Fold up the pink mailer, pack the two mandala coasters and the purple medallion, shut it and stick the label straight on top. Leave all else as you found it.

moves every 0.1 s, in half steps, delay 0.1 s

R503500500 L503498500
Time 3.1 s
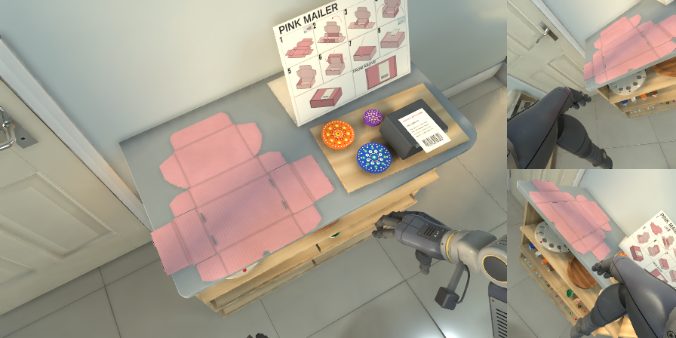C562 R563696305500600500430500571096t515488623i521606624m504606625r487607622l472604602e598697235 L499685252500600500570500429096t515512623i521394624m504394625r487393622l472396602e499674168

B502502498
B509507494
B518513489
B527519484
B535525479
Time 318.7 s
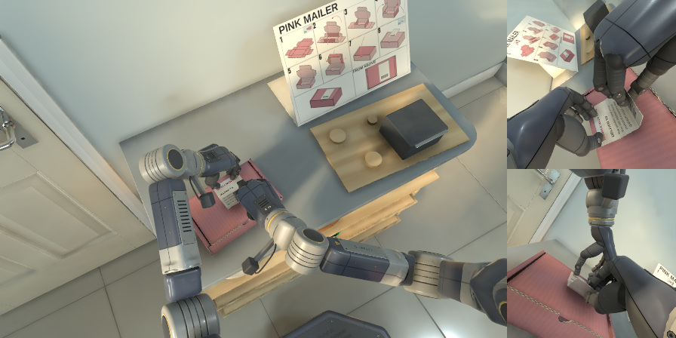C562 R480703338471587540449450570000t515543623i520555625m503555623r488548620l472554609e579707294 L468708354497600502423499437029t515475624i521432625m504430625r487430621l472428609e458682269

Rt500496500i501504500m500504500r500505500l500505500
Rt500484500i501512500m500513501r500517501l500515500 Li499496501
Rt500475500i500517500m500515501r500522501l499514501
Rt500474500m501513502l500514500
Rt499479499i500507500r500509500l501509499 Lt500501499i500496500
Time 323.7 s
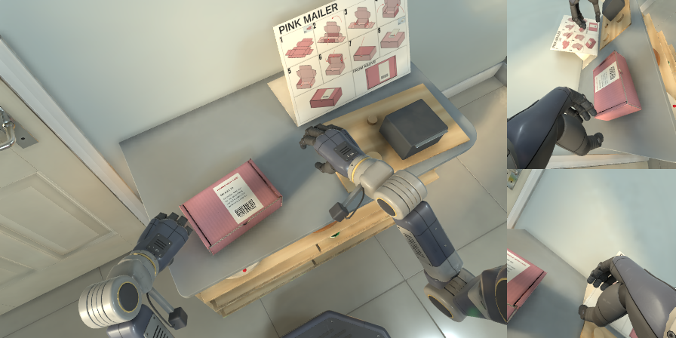C562 R521685357471587540449450570040t515519624i520574625m504574625r488574621l473577609e592709285 L443689308480594527444512418031t515476624i521430625m504430625r487430621l472428609e463702236

hold
hold
hold
hold
hold
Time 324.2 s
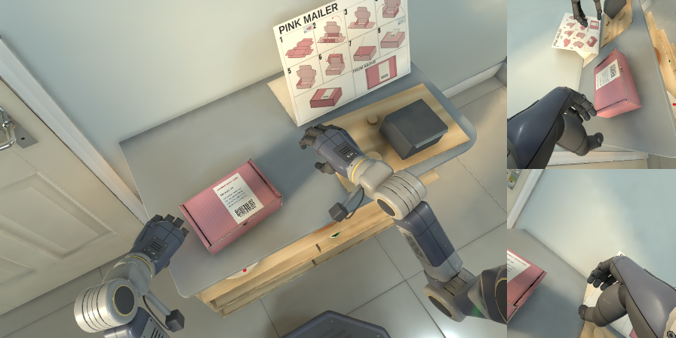C562 R521685357471587540449450570040t515519624i520574625m504574625r488574621l473577609e592709285 L443689308480594527445511418031t515476624i521430625m504430625r487430621l472428609e463702235

hold
hold
hold
hold
hold
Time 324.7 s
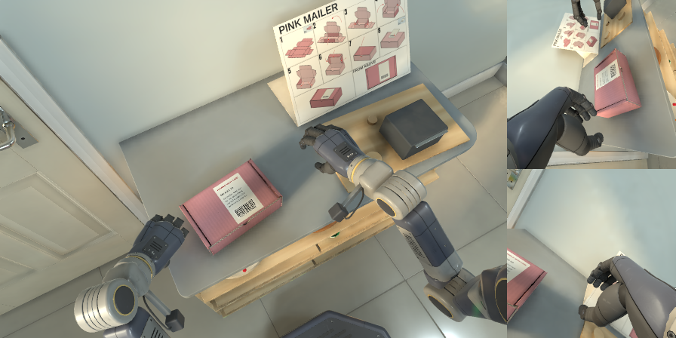C562 R520685357471587540449450570040t515519624i520574625m504574625r488574621l473577609e592709285 L443689308479594527445511418031t515476624i521430625m504430625r487430621l472428609e463702235

done
